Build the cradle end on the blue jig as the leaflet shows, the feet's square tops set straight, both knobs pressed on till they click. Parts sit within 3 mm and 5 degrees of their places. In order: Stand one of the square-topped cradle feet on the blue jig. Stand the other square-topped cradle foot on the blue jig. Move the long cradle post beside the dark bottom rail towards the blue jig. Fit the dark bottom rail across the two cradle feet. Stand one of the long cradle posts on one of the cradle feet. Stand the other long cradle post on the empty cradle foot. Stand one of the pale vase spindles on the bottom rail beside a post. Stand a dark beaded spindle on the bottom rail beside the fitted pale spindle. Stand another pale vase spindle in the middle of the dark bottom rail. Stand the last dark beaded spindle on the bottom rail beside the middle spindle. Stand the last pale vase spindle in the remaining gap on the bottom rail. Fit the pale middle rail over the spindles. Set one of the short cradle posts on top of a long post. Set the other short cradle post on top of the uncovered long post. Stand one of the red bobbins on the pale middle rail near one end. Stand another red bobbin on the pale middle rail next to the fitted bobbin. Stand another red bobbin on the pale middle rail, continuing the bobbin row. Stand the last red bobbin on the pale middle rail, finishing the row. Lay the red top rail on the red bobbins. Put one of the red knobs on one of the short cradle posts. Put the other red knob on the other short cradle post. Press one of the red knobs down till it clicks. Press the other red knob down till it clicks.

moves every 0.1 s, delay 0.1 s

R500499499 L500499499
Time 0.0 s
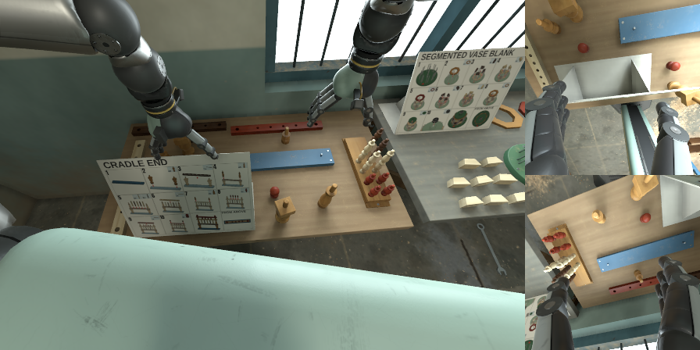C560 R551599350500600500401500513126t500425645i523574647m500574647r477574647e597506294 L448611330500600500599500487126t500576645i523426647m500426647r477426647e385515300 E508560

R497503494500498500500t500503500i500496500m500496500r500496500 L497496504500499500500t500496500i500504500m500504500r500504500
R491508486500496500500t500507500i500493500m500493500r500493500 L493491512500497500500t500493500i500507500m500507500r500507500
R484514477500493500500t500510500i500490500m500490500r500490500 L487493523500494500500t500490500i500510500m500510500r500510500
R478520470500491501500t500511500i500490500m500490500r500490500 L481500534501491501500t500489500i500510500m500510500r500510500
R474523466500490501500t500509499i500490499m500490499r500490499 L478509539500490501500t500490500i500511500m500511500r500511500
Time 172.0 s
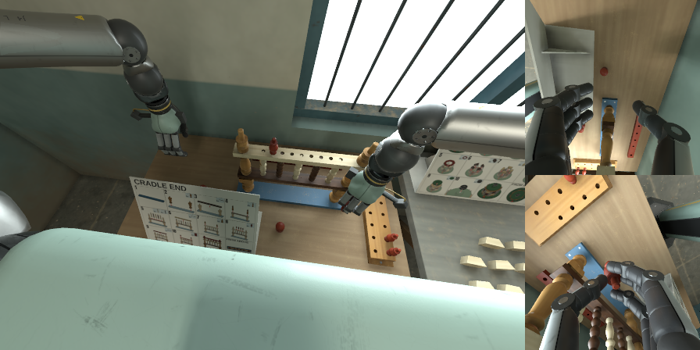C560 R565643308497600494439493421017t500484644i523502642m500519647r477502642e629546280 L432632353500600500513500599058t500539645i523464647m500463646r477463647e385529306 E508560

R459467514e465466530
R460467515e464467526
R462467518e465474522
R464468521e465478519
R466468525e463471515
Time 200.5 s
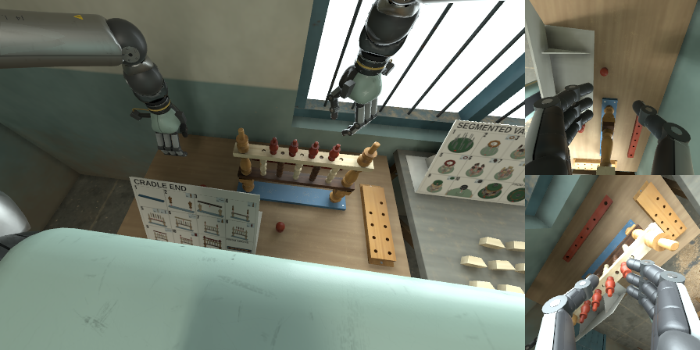C560 R554600349501600500561499421039t500471645i523529647m500528646r477528647e599506293 L432631353500600500513500599058t500539645i523464647m500463646r477463647e385529306 E508560

B511522500
B518535500
B522543501
B523545501
B520539501
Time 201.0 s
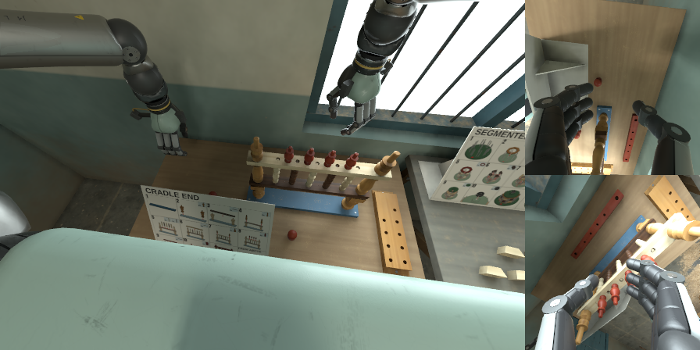C560 R554600350501600500561499421039t500471645i523528647m500528646r477528647e600507292 L431631354500600500513500599058t500539645i523464647m500463646r477463647e387529305 E508560

B513526500
B505510500
hold
hold
hold
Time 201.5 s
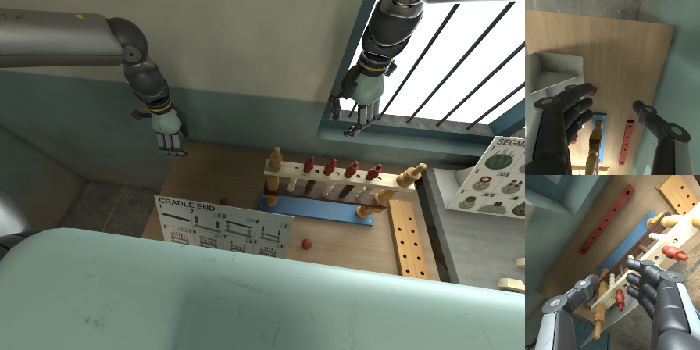C560 R556600348501600500561499421039t500471645i523528647m500528646r477528647e601506292 L433631353500600500513500599058t500539645i523464647m500463646r477463647e385529306 E508560

R495500503500500500500
hold
hold
hold
R503499496
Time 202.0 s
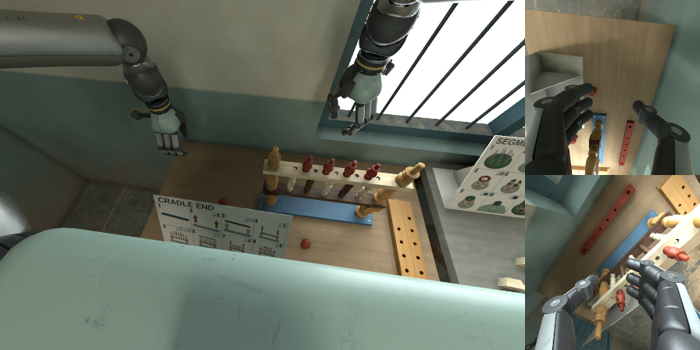C560 R555600349501600500561499421039t500471645i523528647m500528646r477528647e600506292 L432632353500600499513501599058t500539645i523464647m500463646r477463647e386529305 E508560

hold
E498499
E481496
E454489
E428483
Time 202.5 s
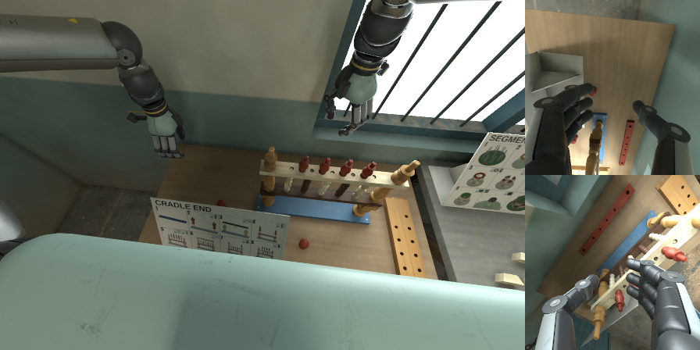C560 R550600351500600500564500423039t500471645i523528647m500528646r477528647e597507297 L427631350500600500509500600058t500539645i523464647m500463646r477463647e382529301 E506560

E420481
E435485
hold
R501499499
hold
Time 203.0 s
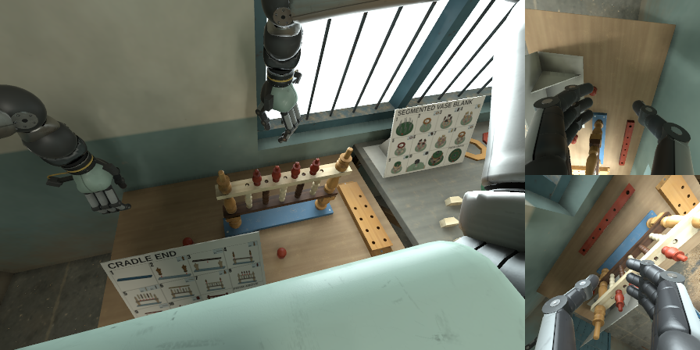C555 R509602359501600500585500448039t500471645i523528647m500528646r477528647e571508324 L393633319500600500476500597058t500539645i523464647m500463646r477463647e366531258 E487555

hold
hold
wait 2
R502511501500503500500t500496500i500503500m500503500r500503500 L507509496i500501500r500501500
R502525504500507500500t500493500i500506500m500507500r500507500 L514519494499500500500t500495499i500503499m500502500r500503499
R503538507500510500500t500491500i500508500m500509500r500509500 L521529492t500499500i500501500m500501500r500501500e501521512
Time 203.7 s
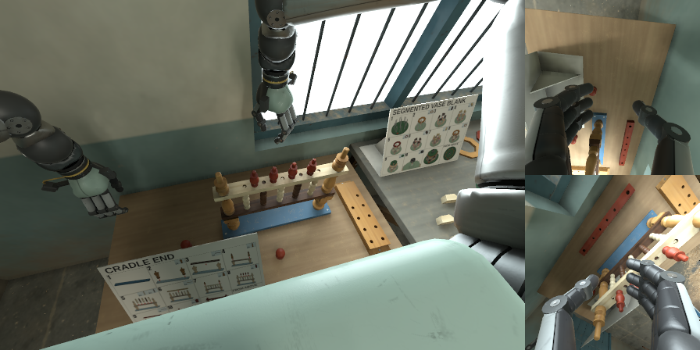C555 R507603360501600500585500448040t500470645i523529647m500528646r477528647e570509325 L393634318500600500475500597058t500539645i523464647m500463646r477463647e366532257 E486555

R504546509500512500500 L525536491499500500500t500497500i500502500m500502500r500502500
R504550509500514499500 L527541488498500500500t500500501i500499500r500500501
R503550509500514500500 L528540488e507525519
R504550509500514500500 L529540487499501499500e508533517
R504552509500514500500 L530541487498501499500
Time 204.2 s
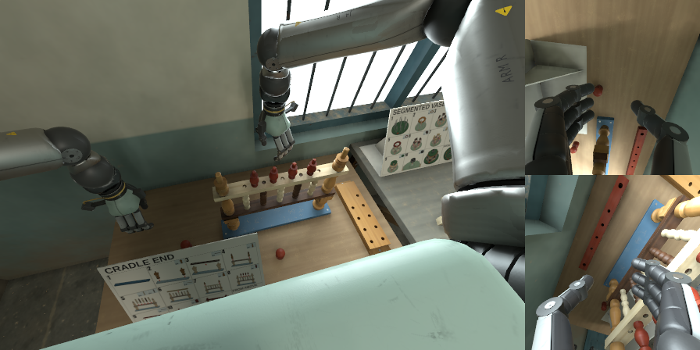C555 R509628365502600499571498430057t500462645i523536647m500537646r477537647e567524332 L406654313500600497475503597055t500537645i523465646m500465646r477465647e368544265 E486555

R504552509500514500500 L529541488r500500499
R503550510500514500500e485535508 L528540489499500500500
R503552509500514500500e486541506 L527540488
R503552509500514500500e489546505 L524537490499500499500i500501500
R504551509500513500500 L516530493
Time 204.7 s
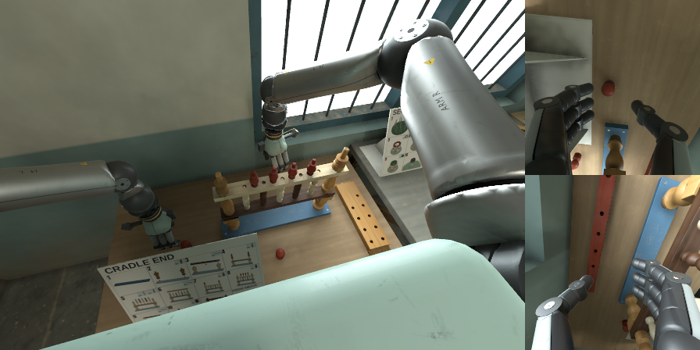C555 R510656370502600498550497414057t500462645i523536647m500537646r477537647e561544336 L421676307500600494476506597055t500537645i523464646m500465646r477465646e375559275 E486555

R503550509501514500500 L509522496500500500500
R503548508501513500500 L503512497
R502545507500511500500
R502535505500508500500
R501525502
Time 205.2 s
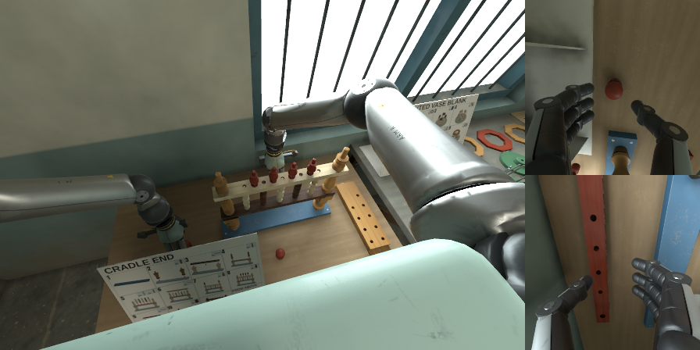C555 R511684375502600496528496404057t500462645i523536647m500537646r477537647e553566335 L425687305501600493476507597055t500537645i523465646m500465646r477465646e379566278 E486555

R501512500501501500500
R501503499
hold
hold
hold
hold
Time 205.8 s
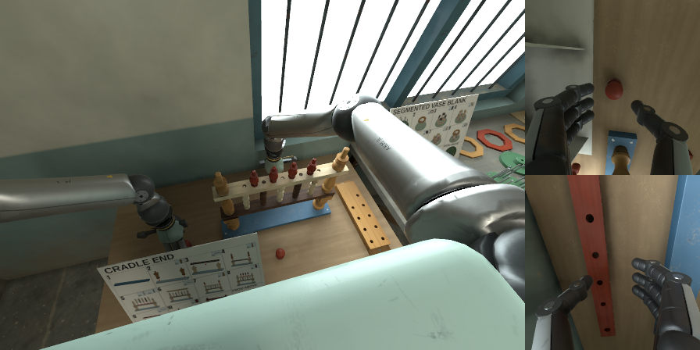C555 R512691376502600497524496403057t500462645i523536647m500537646r477537647e550572334 L425686305501600493476507597055t500537645i523465646m500465646r477465646e379566278 E486555

R500499499 L500499500
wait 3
Rt500486499i500494500m500494500r500493500
hold
Rt500487499i500494500m500494500
Rt500491500i500494500m500494500r500494500
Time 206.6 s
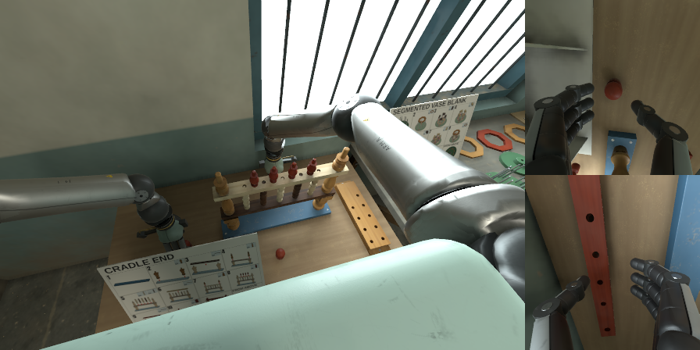C555 R512691376502600497525496403062t500454645i523533647m500534646r477533647e550572334 L425686305501600493476507597055t500537645i523465646m500465646r477465646e379566278 E486555

R500498499t500494500i500494500m500494500r500494500
Rt500495500i500494500m500494500r500494500
Rt500495500
Ri500498500
Rt500497500
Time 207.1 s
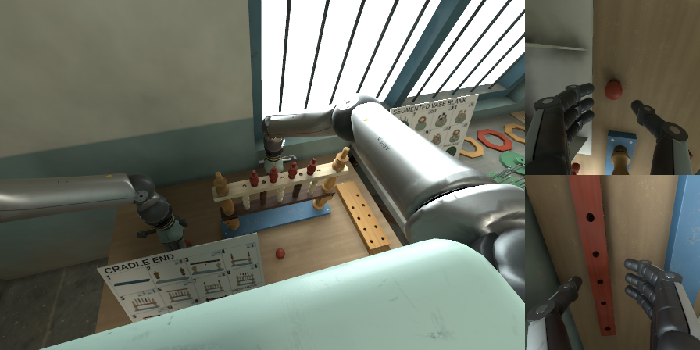C555 R511690376502600497524496403064t500444645i523525647m500525646r477525647e550572334 L425686305501600493476507597055t500537645i523465646m500465646r477465646e379566278 E486555

hold
hold
R501507499
R500516499
R500521499
R499521500500501501500
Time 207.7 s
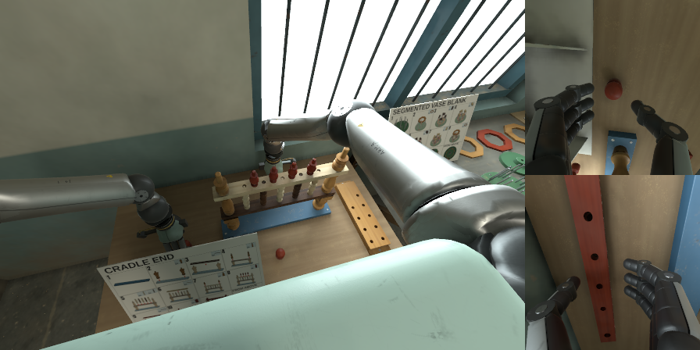C555 R511695377502600497525496403065t500442645i523525647m500525646r477524647e548575333 L425686305501600493476507597055t500537645i523465646m500465646r477465646e379566278 E486555

R500519499e486524490
R501515499
R502508499
hold
hold
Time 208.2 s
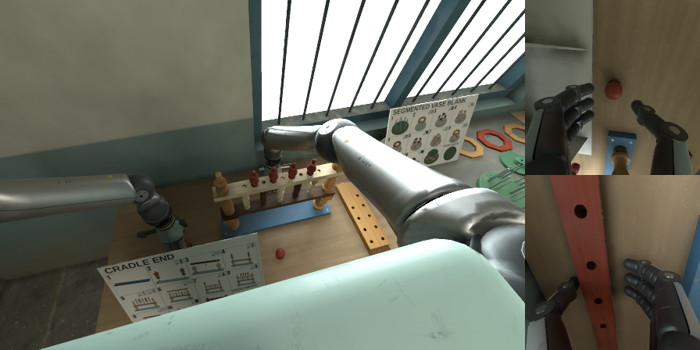C555 R511703377501600496524496403065t500442645i523525647m500525646r477524647e543584329 L425687305501600493476507597055t500537645i523465646m500465646r477465646e379566278 E486555

hold
Rt500516501
hold
Rt500516501
Rt500516499
Rt500516499
Rt500517498
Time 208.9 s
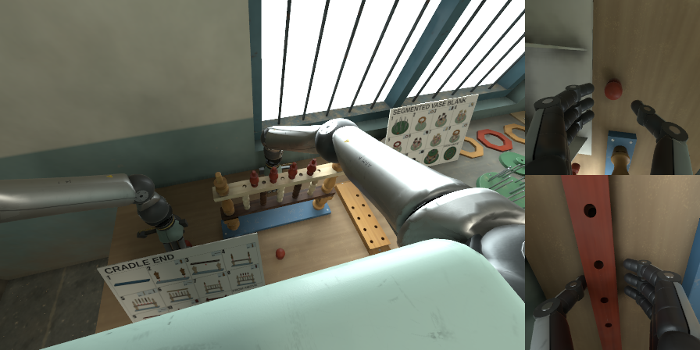C555 R511703377501600496524496403050t500457646i523525647m500525646r477524647e543584329 L425687305501600493476507597055t500537645i523465646m500465646r477465646e379566278 E486555

Rt500516497
Rt500516496
Rt500514497m500499500
Rt500513497i500498500m500497500r500498499
Ri500495499m500495499r500495498
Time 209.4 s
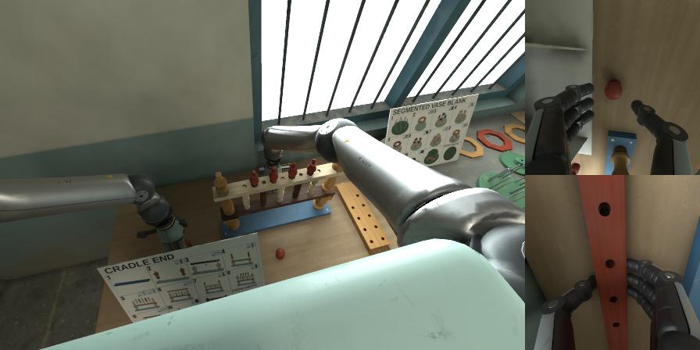C555 R511703377501600496524496403038t500471644i523527647m500527647r477527647e543584329 L425687305501600493476507597055t500537645i523465646m500465646r477465646e379566278 E486555

Ri500493498m500493499r500493498
R501497498i500491498m500492498r500491498
R501487498m500491498
R501474498
R501461495
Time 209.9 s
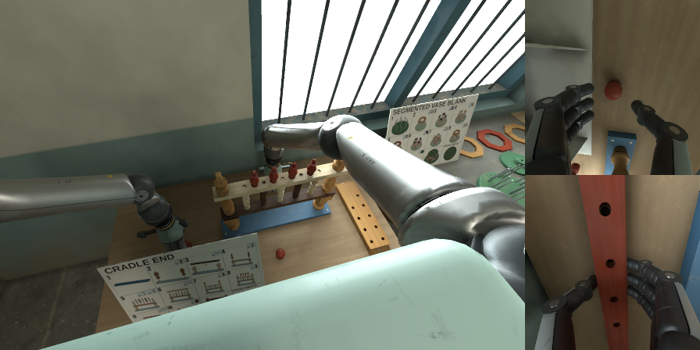C555 R511700377501600497524496403037t500471644i523526647m500526647r477526647e545582330 L425687305501600493476507597055t500537645i523465646m500465646r477465646e379566278 E486555

R502452490
R502447488
R502447487
R502448486
R502448486
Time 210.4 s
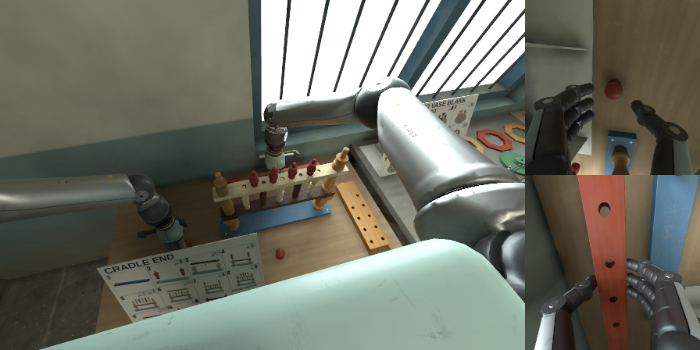C555 R512674371501600497524497403037t500471644i523526647m500526647r477526647e560564336 L425686305501600493476507597055t500537645i523465646m500465646r477465646e379566278 E486555

R502448487
R502448486e512469499 Le501501501
R502449486e512468498
R502448486e509466496
R502448486e505464495
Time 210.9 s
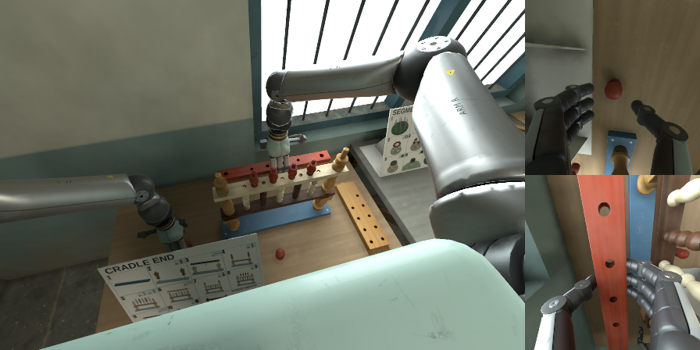C555 R513647365501600497524497403037t500471644i523526647m500526647r477526647e571547335 L425687305501600493476507597055t500537645i523465646m500465646r477465646e379566278 E486555

R502448486e504461493
R502448487499500500500e503460491
R503449485e501461489
R503450483499499500500e503462487
R503451479e504462484
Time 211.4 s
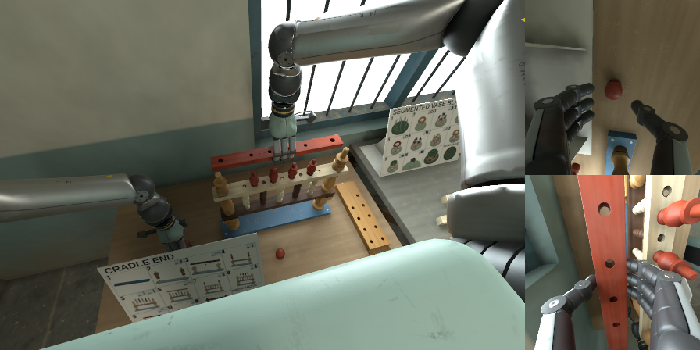C555 R514620357501600496524496403037t500471644i523526647m500526647r477526647e576525331 L425687305501600493476507597055t500537645i523465646m500465646r477465646e379566278 E486555

R504454473499500500500e506464482
R505459468e507467480
R505469466498500499500e508472481
R505480467e508483487
R504496476e506496496
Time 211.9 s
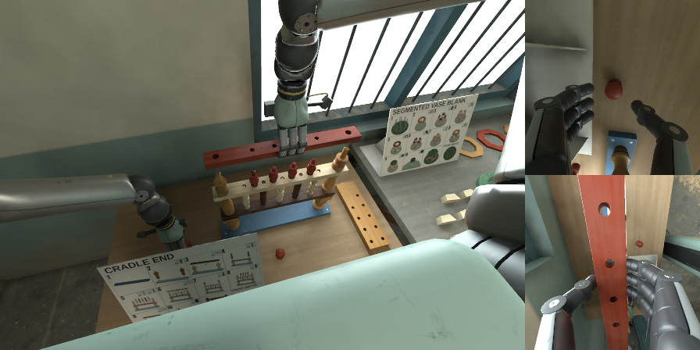C555 R516599342502600495524495403037t500471644i523526647m500526647r477526647e581507321 L425686305501600493476507597055t500537645i523465646m500465646r477465646e379566278 E486555

R502509488e502505503
R501509496e499505504
Re499502502
R500499498
hold
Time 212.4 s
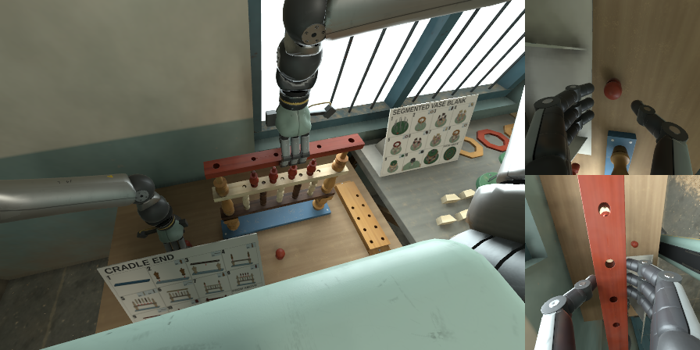C555 R516601337502600494524494403037t500471644i523526647m500526647r477526647e583507319 L425687305501600493476507597055t500537645i523465646m500465646r477465646e379566278 E486555

hold
hold
R500502499
R499506498501500501500
R499507498
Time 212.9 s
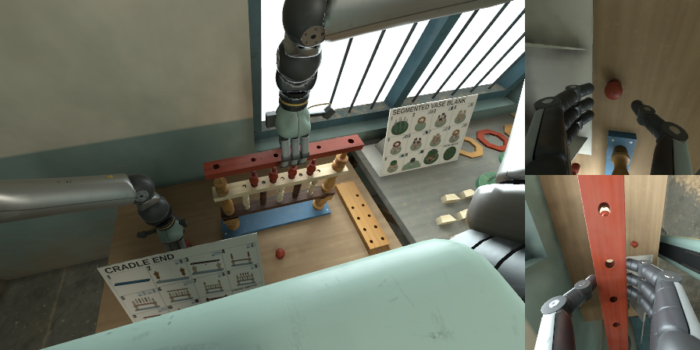C555 R516602337502600494524494403037t500471644i523526647m500526647r477526647e583507320 L425687305501600493476507597055t500537645i523465646m500465646r477465646e379566278 E486555

R500507498
R501508498
R500508499
R500504499
R500500499
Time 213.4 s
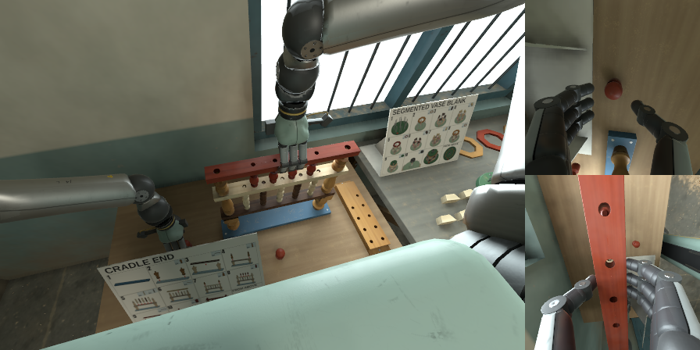C555 R516607337501600495524495403037t500471644i523526647m500526647r477526647e583510322 L425687305501600493476507597055t500537645i523465646m500465646r477465646e379566278 E486555

hold
hold
R501503499
R501507499
R500508499
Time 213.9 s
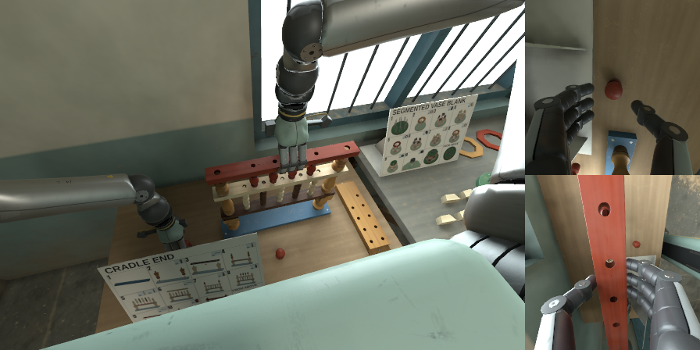C555 R516609337501600495524495403037t500471644i523526647m500526647r477526647e583510322 L425687305501600493476507597055t500537645i523465646m500465646r477465646e379566278 E486555

R500506499
R500503498
hold
hold
R501499499
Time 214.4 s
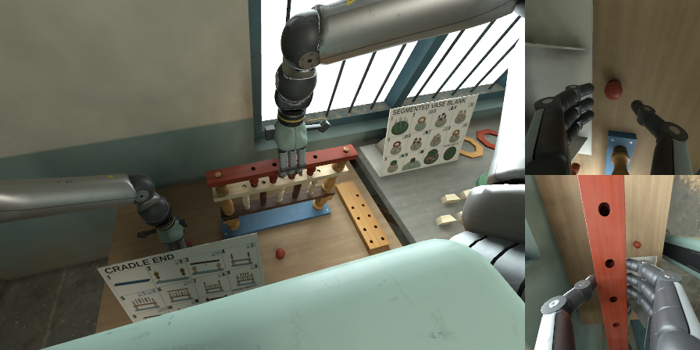C555 R516611337501600495524495403037t500471644i523526647m500526647r477526647e583512323 L425687305501600493476507597055t500537645i523465646m500465646r477465646e379566278 E486555

R501499499500500499500
hold
hold
R500504499
R500509499e493502503
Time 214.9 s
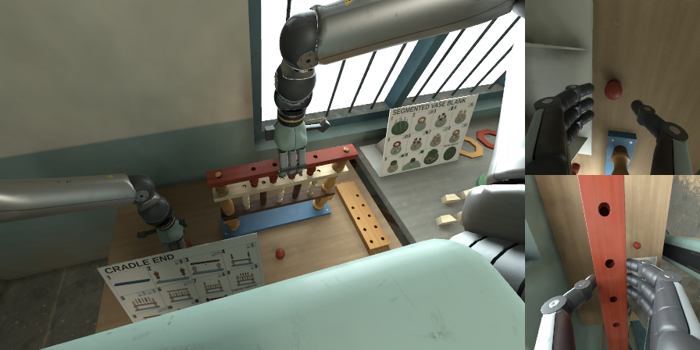C555 R516612337502600495524495403037t500471644i523526647m500526647r477526647e582512323 L425687305501600493476507597055t500537645i523465646m500465646r477465646e379566278 E486555

R500507500501500499500e494501503
Re496502502
R501500499500500500500
hold
hold
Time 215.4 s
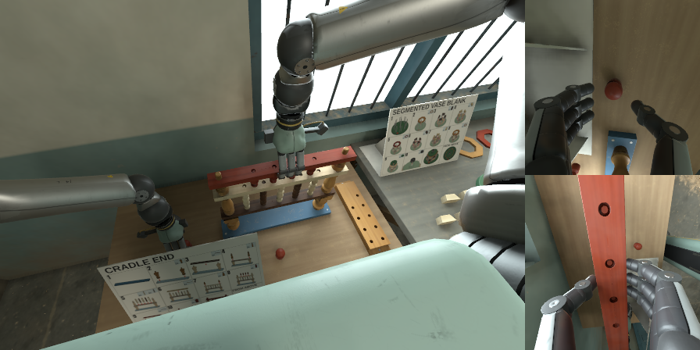C555 R516614337503600495524495403037t500471644i523526647m500526647r477526647e581513324 L425687305501600493476507597055t500537645i523465646m500465646r477465646e379566278 E486555

Rt500509498i500499500m500499500r500499500 L500508500
R500499499t500503499 L499516499
Rt500499500i500501500m500501500r500501500 L499521499
L500521500500500500500
Rt500499500 L501519499
